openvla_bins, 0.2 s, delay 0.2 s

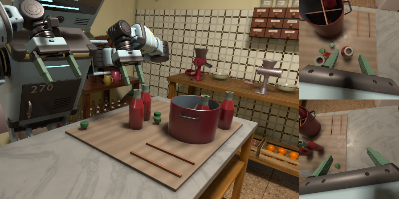R -259 -70 681, 47 89 1, -44 24 -87, 105. L -58 -70 870, 29 95 -9, -74 16 -66, 60. Base. Camera 393, 6 -95 -30

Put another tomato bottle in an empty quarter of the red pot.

128 128 128 128 128 128 243 129 132 128 128 128 128 139 128 128 128
